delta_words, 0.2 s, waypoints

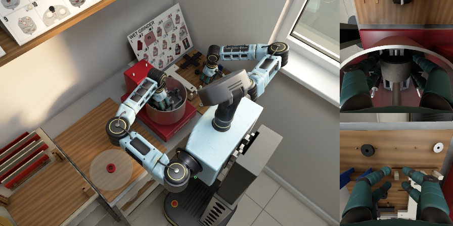R 233 1219 966, 0 100 0, -70 0 -72, 22, tips 19 -19 132, 19 19 131, -19 19 131, -19 -19 131. L -49 1131 741, 0 100 0, -71 0 70, 62, tips 19 39 131, 19 -39 131, -19 -39 131, -19 39 131. Base. Camera 1311, 1 85 52, 100 -1 0

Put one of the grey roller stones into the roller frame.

R right 0 open 1t500500500i500500500m500500500r500500500 L down 7 close 15t500489499i500518498m500518498r500483498 B500500500
